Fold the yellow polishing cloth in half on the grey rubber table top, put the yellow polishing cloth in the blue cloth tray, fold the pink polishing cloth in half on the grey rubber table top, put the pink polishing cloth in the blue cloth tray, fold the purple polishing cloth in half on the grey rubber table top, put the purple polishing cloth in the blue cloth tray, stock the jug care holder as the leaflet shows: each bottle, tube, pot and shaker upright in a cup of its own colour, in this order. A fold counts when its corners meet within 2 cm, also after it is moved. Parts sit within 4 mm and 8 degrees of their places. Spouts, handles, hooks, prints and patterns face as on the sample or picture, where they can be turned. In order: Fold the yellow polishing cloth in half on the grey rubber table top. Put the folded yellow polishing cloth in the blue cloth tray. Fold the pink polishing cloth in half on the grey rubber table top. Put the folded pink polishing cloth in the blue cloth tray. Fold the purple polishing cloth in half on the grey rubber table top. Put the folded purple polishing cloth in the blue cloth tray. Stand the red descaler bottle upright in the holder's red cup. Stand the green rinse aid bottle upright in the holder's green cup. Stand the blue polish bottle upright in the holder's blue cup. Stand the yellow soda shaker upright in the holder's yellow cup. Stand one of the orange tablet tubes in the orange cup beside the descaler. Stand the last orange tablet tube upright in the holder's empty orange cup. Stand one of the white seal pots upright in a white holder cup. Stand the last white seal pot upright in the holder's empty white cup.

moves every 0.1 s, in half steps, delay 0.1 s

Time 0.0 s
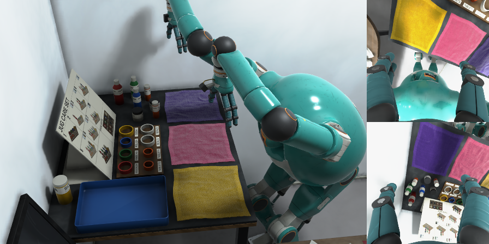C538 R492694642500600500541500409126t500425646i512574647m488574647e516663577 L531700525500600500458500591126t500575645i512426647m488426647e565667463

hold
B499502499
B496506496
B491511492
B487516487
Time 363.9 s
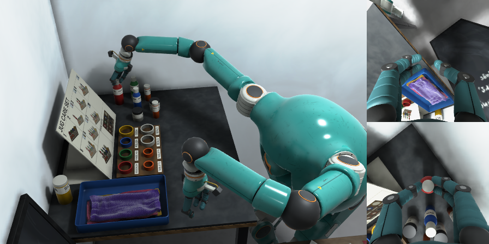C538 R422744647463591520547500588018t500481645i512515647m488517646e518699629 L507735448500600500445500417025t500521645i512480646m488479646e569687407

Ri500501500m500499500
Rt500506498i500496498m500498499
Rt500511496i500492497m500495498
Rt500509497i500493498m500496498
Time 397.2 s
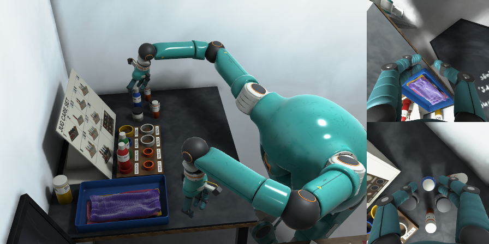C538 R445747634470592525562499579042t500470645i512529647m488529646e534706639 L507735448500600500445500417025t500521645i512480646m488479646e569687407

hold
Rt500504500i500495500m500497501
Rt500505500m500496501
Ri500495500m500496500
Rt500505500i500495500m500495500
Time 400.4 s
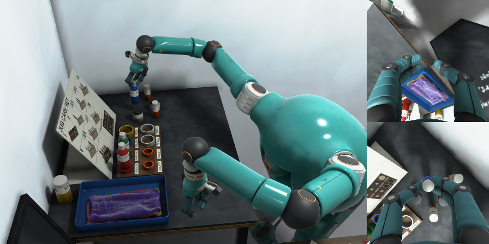C538 R443735631469592524562500579015t500483645i512515646m488515647e531704638 L507735448500600500445500417025t500521645i512480646m488479646e569687407

R483472442
R487488435
R488498430
R490500426
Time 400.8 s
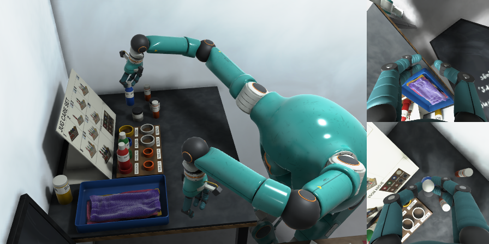C538 R440730618469592524562500578015t500483645i512515646m488515647e524701633 L507735448500600500445500417025t500521645i512480646m488479646e569687407

R493500423499500499500
R496500424
R497500425
R498502426
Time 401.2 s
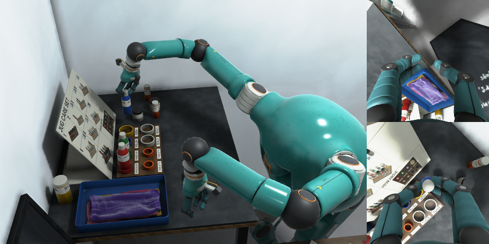C538 R438730599470592524562500578015t500483645i512515646m488515647e515696626 L507735448500600500445500417025t500521645i512480646m488479646e569687407

R498506426
R500508428
R501510426
R501514429
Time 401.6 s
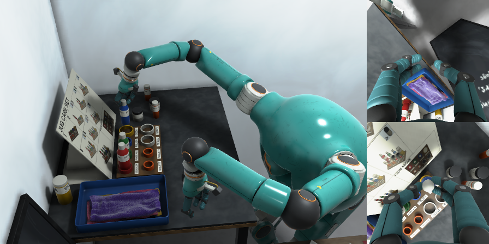C538 R438732583470592524562500578015t500483645i512515646m488515647e509694619 L507735448500600500445500417025t500521645i512480646m488479646e569687407

R501514432
R502514439
R504516449e485490476
R503514463
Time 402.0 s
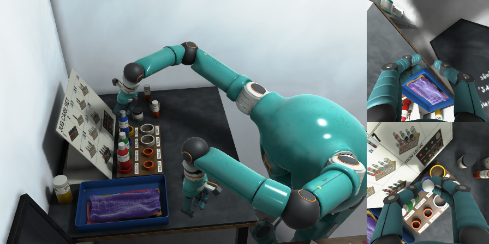C538 R439735571470592524562500578015t500483645i512515646m488515647e505693614 L507735448500600500445500417025t500521645i512480646m488479646e569687407

R503506477
R500504489
hold
hold
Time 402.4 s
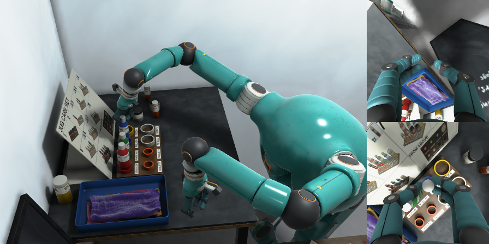C538 R439737567469592524562500578015t500483645i512515646m488515647e503692611 L507735448500600500445500417025t500521645i512480646m488479646e569687407

hold
R500500500499500499500
R500502500
R500504500500500497500
R500506500501500496500
